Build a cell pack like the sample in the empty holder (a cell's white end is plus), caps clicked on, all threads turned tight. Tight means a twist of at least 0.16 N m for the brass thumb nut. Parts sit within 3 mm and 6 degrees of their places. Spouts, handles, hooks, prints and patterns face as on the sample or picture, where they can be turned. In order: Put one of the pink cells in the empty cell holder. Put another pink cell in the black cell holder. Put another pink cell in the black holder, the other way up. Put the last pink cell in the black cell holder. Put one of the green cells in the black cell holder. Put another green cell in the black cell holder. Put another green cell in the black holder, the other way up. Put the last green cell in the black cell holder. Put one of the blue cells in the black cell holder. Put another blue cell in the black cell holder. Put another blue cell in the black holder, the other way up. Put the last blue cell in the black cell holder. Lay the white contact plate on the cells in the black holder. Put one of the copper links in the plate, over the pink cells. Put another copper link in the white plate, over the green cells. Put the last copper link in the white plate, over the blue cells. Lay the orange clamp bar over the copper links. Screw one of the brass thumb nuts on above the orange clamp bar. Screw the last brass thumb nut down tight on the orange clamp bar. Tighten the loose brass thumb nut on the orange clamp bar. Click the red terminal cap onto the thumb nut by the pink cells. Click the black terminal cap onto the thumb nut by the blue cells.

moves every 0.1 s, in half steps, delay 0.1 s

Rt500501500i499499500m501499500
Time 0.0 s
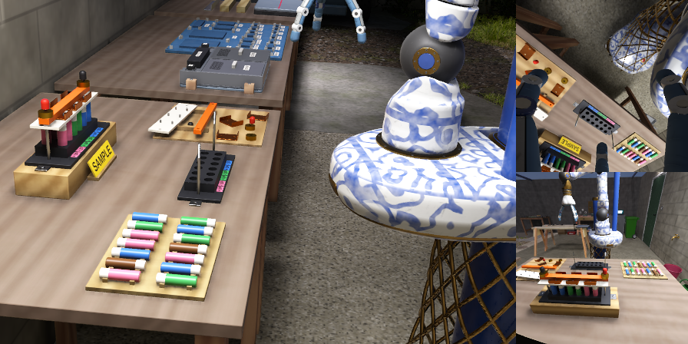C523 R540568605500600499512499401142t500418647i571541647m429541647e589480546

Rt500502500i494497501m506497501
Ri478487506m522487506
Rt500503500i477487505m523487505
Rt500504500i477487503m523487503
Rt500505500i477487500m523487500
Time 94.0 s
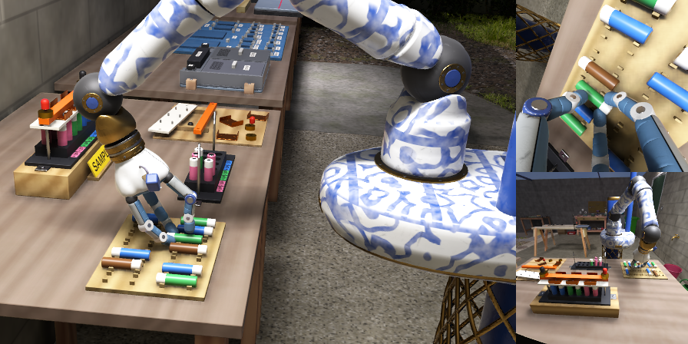C523 R471632494546589496412546508022t500471646i513504650m486504650e504524499

hold
R500492500
R501480502
R500462510501498504500
R496446524502492512500
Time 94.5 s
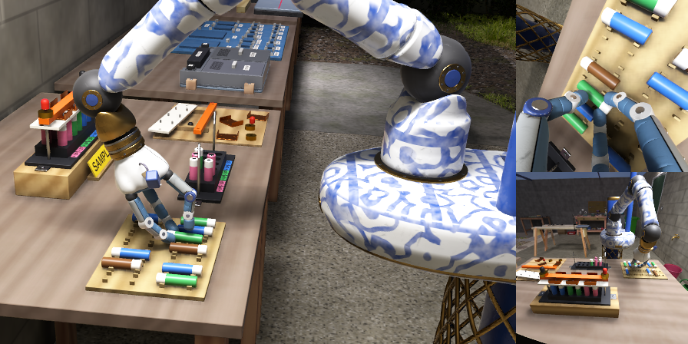C523 R471629495546589496412546508022t500471646i513504650m486504650e506521499

R482430551500484526500
R465422577500476538500
R451416599498470545500
R448418607496466549500
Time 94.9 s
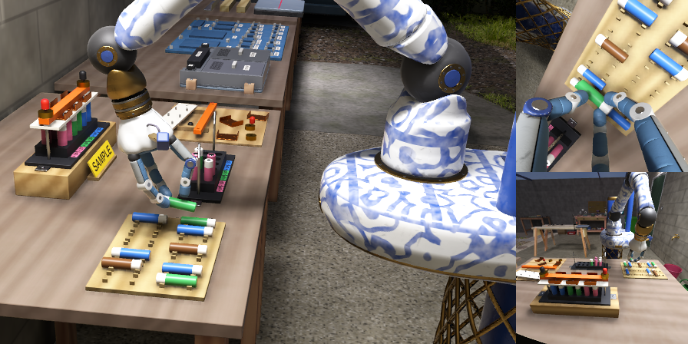C523 R465615507525597501403525495022t500471646i513504650m486504650e517505506

R456418611492466553500
R471420611489466553500
R500434608486466550500
R526452605483466549500
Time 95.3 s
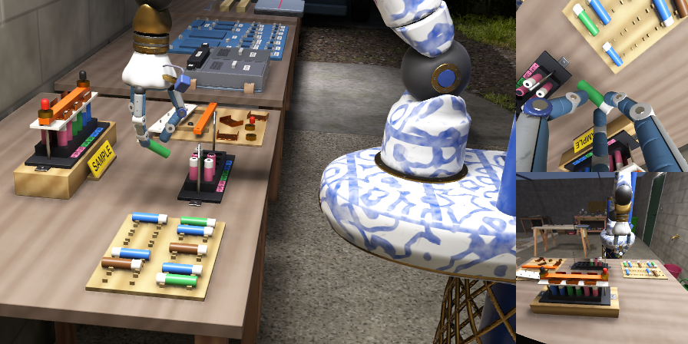C523 R456600528491600496404490473022t500471646i513504650m486504650e530494518

R556480601480468545500e578470573
R578506599477468542500e559488576
R593530595474468541500
R597544591474468541500
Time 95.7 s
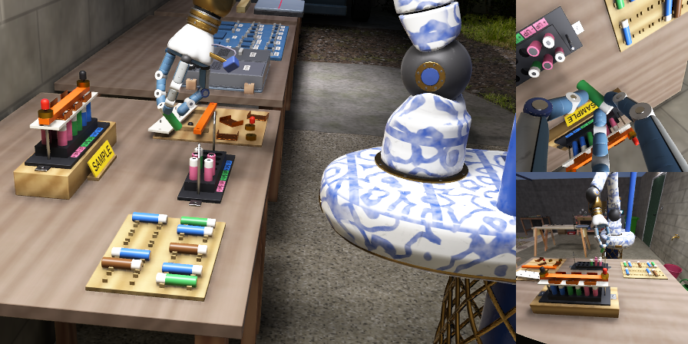C523 R468595552458587473426450455022t500471646i513504650m486504650e548488539

R585554576475470539500
R564560556474474531500
R539564533481482521500
R517562512490490510500
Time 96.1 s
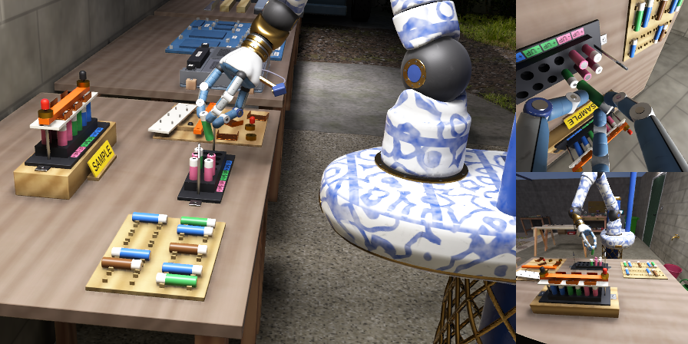C523 R483604565446568451449427455022t500471646i513504650m486504650e548496559

R504550499497494505500
R500538497
R500520500
hold
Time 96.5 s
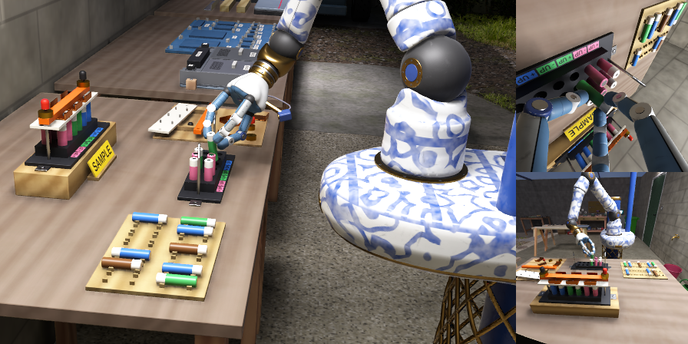C523 R485615566444562445456422456022t500471646i513504650m486504650e546506569

R500500500
hold
hold
R503508500497500500500
R504516499496500501500
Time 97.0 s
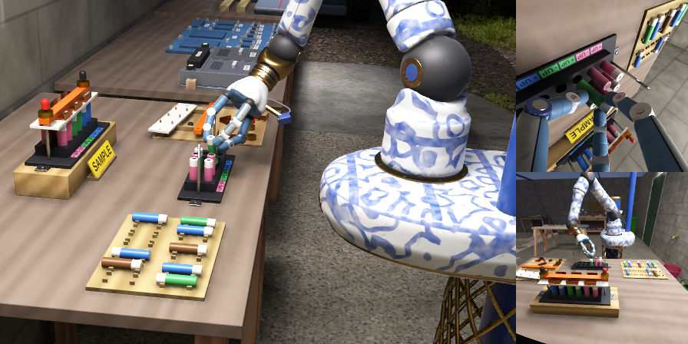C523 R485616566444563445456422456022t500471646i513504650m486504650e545507570

R500516500496500501500
R493510498
R490506498
R490506498
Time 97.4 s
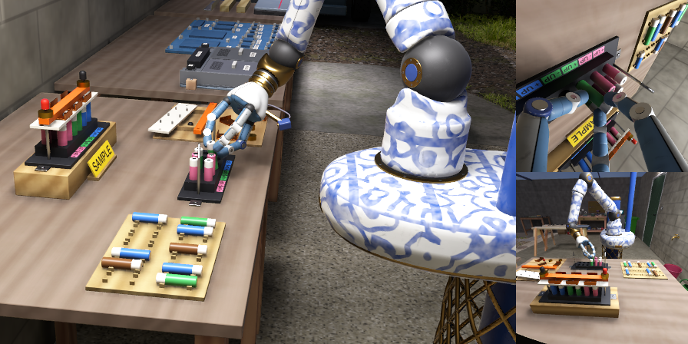C523 R484619566444561444456421458022t500471646i513504650m486504650e544509573

R496506498
R500506500
R503504500
hold
